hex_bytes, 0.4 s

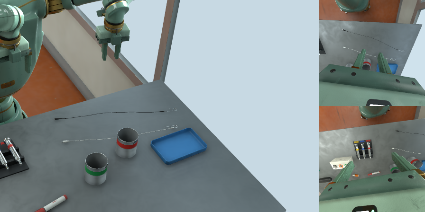R -324 1076 1363, 0 100 0, 76 0 65, 110. L -17 1114 1585, 0 100 1, 92 0 38, 36. Camera 1385, 9 64 76, 99 -14 0

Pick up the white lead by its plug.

86672380380080080000064A590A1D805806BC6AC6
